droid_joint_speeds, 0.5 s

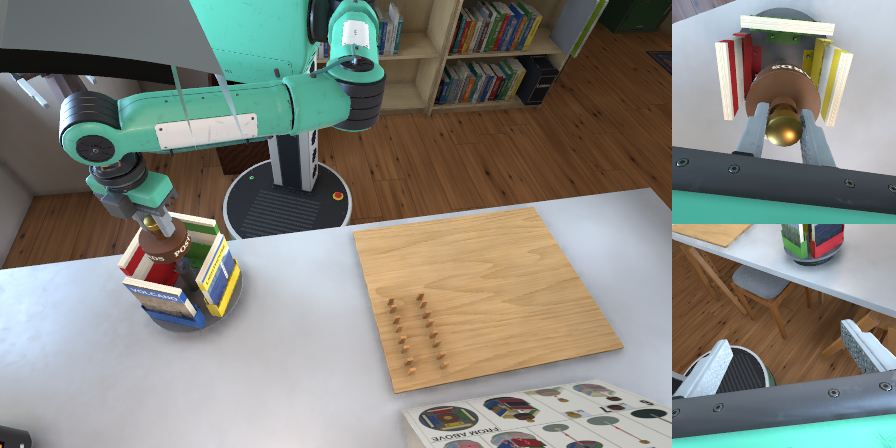R joints -17 52 44 129 -64 85 -38, 382 -367 257, 34 79 -51, 91 -41 -4, 110. L joints 99 15 -88 68 -84 98 -129, 693 53 272, -1 1 -100, 4 100 1, 31. Torso joints 558. Base. Camera 981 427 790, -58 -12 -80, -25 97 3

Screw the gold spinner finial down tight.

[0.00, 0.00, 0.00, 0.00, 0.00, 0.00, 0.00, 0.00, 0.00, -0.01, 0.00, -0.01, 0.00, 0.01, -0.02, 0.46, 0.000, 0.000, 0.000, 0.000]
